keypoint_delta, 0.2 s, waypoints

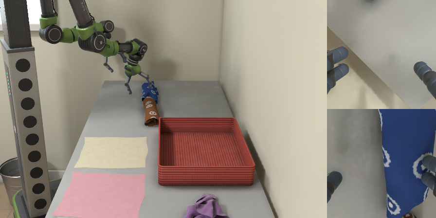R -129 737 2161, 32 95 2, 95 -32 5, 100, tips 0 -59 145, 12 57 146, -12 58 146. L -271 662 2370, 53 85 0, -75 47 -46, 82, tips 0 50 146, 12 -49 147, -12 -49 147. Base. Camera 1587, 0 37 93, 100 0 0

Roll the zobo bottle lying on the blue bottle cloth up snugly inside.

R520500501501499500493504500t500500500i500498500m500496501 L500500500497502498504498502t500500500i500500500m500500500 B500500500
